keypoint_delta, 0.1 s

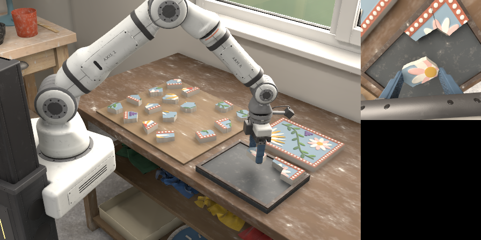R 243 793 1154, 0 100 1, 12 1 -99, 67. Base. Camera 873, 0 51 86, 100 -1 0

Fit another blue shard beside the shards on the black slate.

R537505482495501487507500510
